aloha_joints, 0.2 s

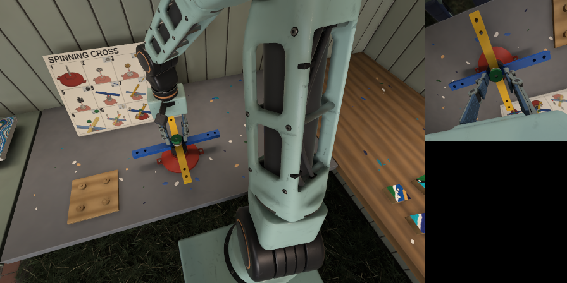R joints 6 18 27 119 -11 45 -151, 414 117 124, -1 0 -100, 4 100 0, 43. Torso joints 370. Base. Camera -10 115 648, 57 -16 -81, -28 -96 0
[0.113, 0.314, 0.464, 2.085, -0.190, 0.788, -2.633, 0.32, 0.370, 0.000, 0.000, 0.000]

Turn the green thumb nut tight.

[0.111, 0.314, 0.463, 2.084, -0.191, 0.789, -2.630, 0.17, 0.370, 0.000, 0.000, 0.000]
